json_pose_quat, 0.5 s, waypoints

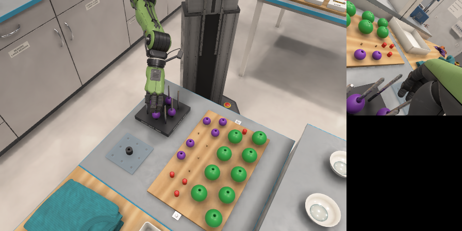R 418 -310 92, 12 -18 -98, 98 -11 15, 33, tips 15 23 125, 24 71 126, 6 71 126, -10 40 66. Base. Camera 1062 -321 843, -61 7 -79, 12 99 0
{"arm": {"position": [0.418, -0.310, 0.092], "rotation": [0.110, 0.746, 0.656, -0.014], "gripper": 0.033, "thumb": [0.015, 0.023, 0.125], "index": [0.024, 0.071, 0.126], "middle": [0.006, 0.071, 0.126], "ring": [-0.010, 0.040, 0.066]}, "base": [0.000, 0.000, 0.000]}

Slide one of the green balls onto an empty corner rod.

{"arm": {"position": [0.465, -0.256, 0.142], "rotation": [0.108, 0.742, 0.662, -0.014], "gripper": 0.059, "thumb": [0.015, 0.010, 0.125], "index": [0.024, 0.084, 0.126], "middle": [0.006, 0.084, 0.126], "ring": [-0.010, 0.040, 0.065]}}
